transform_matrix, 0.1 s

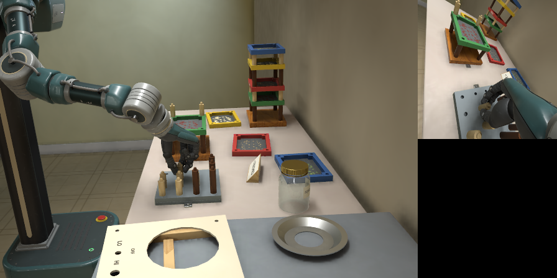R 480 -470 52, 0 0 -100, 75 66 0, 8, tips 15 34 124, 24 57 125, 6 58 125, -10 40 65, -22 39 59. Base. Camera 503 -1445 469, 5 94 -33, 100 -7 -4
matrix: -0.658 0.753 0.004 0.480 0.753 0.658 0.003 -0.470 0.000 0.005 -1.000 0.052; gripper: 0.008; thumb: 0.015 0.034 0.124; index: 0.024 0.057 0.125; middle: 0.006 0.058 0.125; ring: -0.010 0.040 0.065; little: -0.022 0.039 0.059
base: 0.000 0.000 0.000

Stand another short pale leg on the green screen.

matrix: -0.697 0.717 0.003 0.486 0.717 0.697 0.005 -0.456 0.002 0.005 -1.000 0.078; gripper: 0.000; thumb: 0.018 0.057 0.115; index: 0.022 0.046 0.120; middle: 0.005 0.046 0.119; ring: -0.010 0.040 0.062; little: -0.020 0.040 0.056
